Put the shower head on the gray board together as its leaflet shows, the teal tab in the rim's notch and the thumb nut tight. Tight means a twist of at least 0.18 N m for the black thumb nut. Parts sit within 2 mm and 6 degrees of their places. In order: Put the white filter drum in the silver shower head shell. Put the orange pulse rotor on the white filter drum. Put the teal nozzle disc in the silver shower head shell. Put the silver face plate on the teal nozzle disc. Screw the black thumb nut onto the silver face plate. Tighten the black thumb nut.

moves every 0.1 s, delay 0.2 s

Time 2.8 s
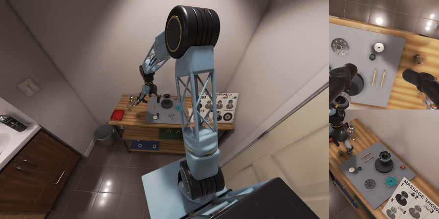C547 R472658421500600500400500493072t500443676i530621660m500539668r470621660e517519340

R506538505500505500500t500511490m500498498
R506538505501506500500t500511486
R506537504501506500500t500510486
R506537505501505500500t500503493
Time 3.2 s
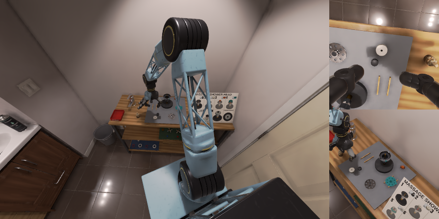C547 R475674424500600499400500500054t500456670i530621660m500534660r470621660e514525349

R505538505500505500500t500501496
R505538504500506501500t500500498
R504535504501505501500t500502499
R504532503501504500500t500500503m500497499
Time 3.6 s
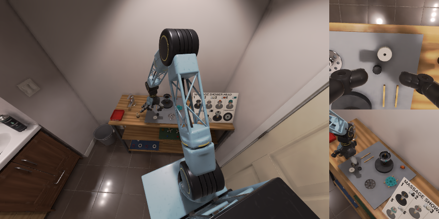C547 R477689426501600499400501508047t500463659i530621660m500533660r470621660e511533358

R502526501t500502502i500501499m500493497r500501499
R501520500t500499501i500504496m500499500r500504496
R501512499t500502498m500502500
Rm500504501
